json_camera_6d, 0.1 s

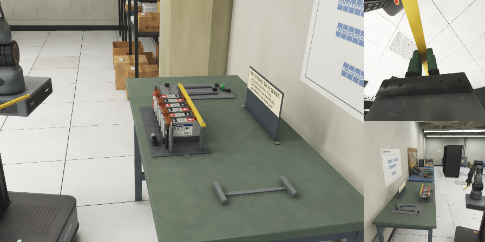R -723 -25 1345, -4 91 42, 90 21 -37, 15. Base. Camera 739, 4 -90 -42
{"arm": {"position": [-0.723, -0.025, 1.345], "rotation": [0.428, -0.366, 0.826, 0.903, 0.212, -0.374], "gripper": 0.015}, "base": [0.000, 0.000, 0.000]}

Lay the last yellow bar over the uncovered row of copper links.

{"arm": {"position": [-0.722, -0.026, 1.345], "rotation": [0.428, -0.366, 0.827, 0.903, 0.212, -0.374], "gripper": 0.000}, "base": [0.058, 0.002, 0.080]}
